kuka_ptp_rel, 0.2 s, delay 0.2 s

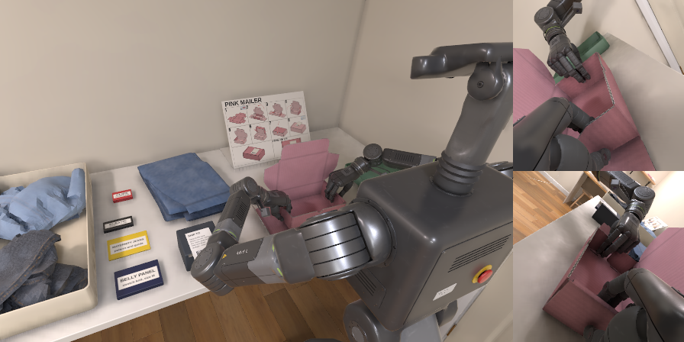R joints 51 50 -64 83 116 -58 -79, 453 -179 35, 4 24 -97, 1 97 25, 9, tips 17 34 124, 23 58 123, 6 58 124, -11 46 59, -22 41 51. L joints 39 29 -48 85 89 -63 -60, 446 46 20, 1 -26 -97, -4 96 -26, 0, tips 17 -42 123, 25 -53 126, 8 -53 126, -10 -43 56, -21 -41 51. Torso joints 318. Base. Camera -253 503 791, 74 -36 -57, -41 -91 5

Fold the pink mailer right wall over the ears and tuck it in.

R: PTP_REL {A1 1.03, A2 0.13, A3 -0.54, A4 0.95, A5 -1.30, A6 -0.29, A7 1.85}
R: GRIP(30.9)
R: SET_thumb({thumb_x -1.1, thumb_y -11.4, thumb_z 1.1})
R: SET_index({index_x 0.5, index_y 12.3, index_z 1.6})
R: SET_middle({middle_x 0.0, middle_y 11.7, middle_z 1.5})
R: SET_ring({ring_x 0.5, ring_y -1.8, ring_z 3.6})
R: SET_little({little_x -0.8, little_y -0.7, little_z 1.7})
